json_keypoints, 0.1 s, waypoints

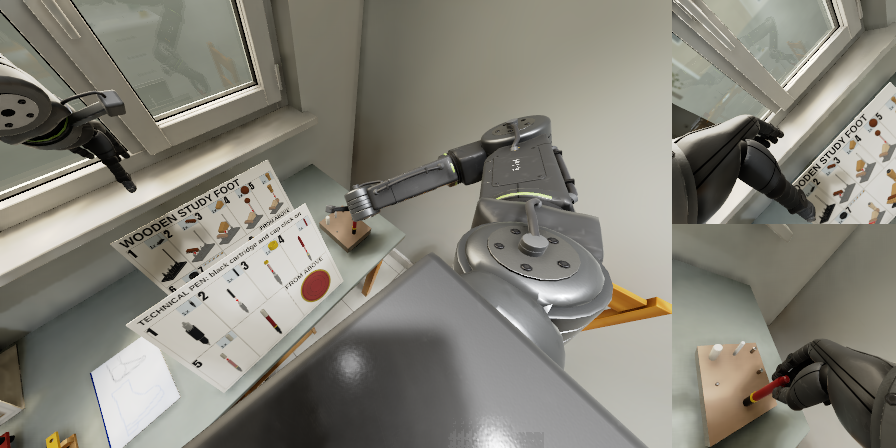R 417 -346 136, 0 0 -100, 69 -72 0, 1, tips 11 33 104, 21 49 106, 5 43 104, -9 36 47, -18 35 43. L 563 76 442, 0 0 -100, -100 0 0, 81, tips 13 10 103, 18 -89 104, 3 -90 105, -11 -90 102, -24 -88 86. Base. Head -36 55. Camera 110 -42 706, 46 -34 -82, -59 -81 0
{"right": {"points": [416.4, -346.4, 256.1, 409.5, -338.9, 136.1, 423.9, -354.0, 136.1], "thumb": [11.3, 32.6, 103.9], "index": [21.2, 48.9, 105.9], "middle": [5.0, 43.3, 104.0], "ring": [-8.8, 35.7, 46.8], "little": [-18.1, 34.7, 42.8]}, "left": {"points": [562.9, 75.8, 562.4, 512.4, 75.9, 442.4, 613.0, 75.9, 442.3], "thumb": [12.6, 10.3, 103.3], "index": [17.7, -89.1, 104.2], "middle": [3.3, -89.6, 105.2], "ring": [-10.5, -90.1, 102.1], "little": [-23.7, -87.9, 85.7]}, "base": [0.0, 0.0, 0.000], "head": [-0.630, 0.965]}

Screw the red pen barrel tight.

{"right": {"points": [417.1, -347.3, 251.9, 411.8, -338.7, 131.9, 422.7, -355.4, 131.9], "thumb": [21.3, 50.0, 96.7], "index": [17.4, 35.8, 100.7], "middle": [4.7, 37.6, 101.3], "ring": [-8.5, 35.5, 46.8], "little": [-17.5, 33.8, 43.4]}, "left": {"points": [563.8, 75.1, 562.0, 513.3, 75.1, 442.1, 613.9, 75.2, 442.0]}, "base": [0.8, 0.3, 0.001], "head": [-0.627, 0.964]}
